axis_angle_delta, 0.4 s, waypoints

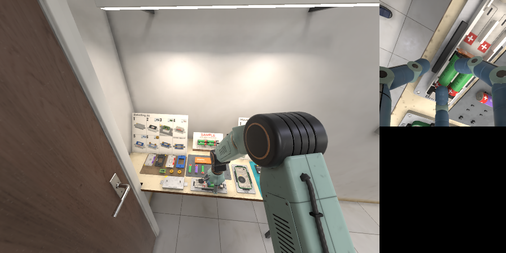R 453 88 40, 2 0 -100, 100 -6 2, 37, tips 0 -27 147, 23 12 145, -23 12 145. Base. Camera 57 212 738, 81 2 -58, 3 -100 0

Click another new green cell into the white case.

position: 0.2 0.1 1.5; rotation: 0.00 0.10 -0.99 7.9; gripper: 3.9; thumb: 0.0 0.0 0.0; index: 0.0 0.3 0.1; middle: 0.0 0.2 0.2
base: 0.0 0.0 0.0
